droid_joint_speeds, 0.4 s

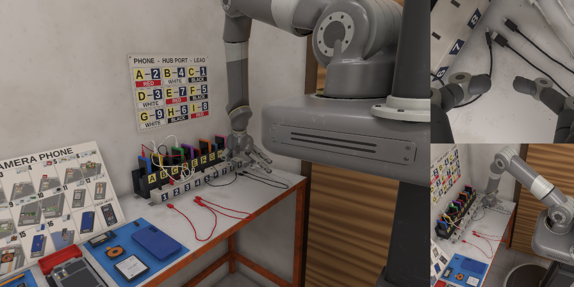R joints 16 62 -13 100 -83 -1 -148, 591 -318 851, 23 -29 -93, -85 -52 -5, 27, tips 0 -26 158, 30 124 157, 0 24 160, -30 125 157. Torso joints 926. Base. Camera -108 535 1267, 68 -68 -27, -72 -70 -4

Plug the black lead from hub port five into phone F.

[-0.13, 0.20, -0.20, -0.26, -0.56, -0.15, 0.30, 0.82, 0.000, 0.000, 0.000, 0.000, 0.000, 0.000, 0.000, 0.000, 0.000, 0.000, 0.000, 0.000, 0.004, 0.000, 0.000, 0.000]
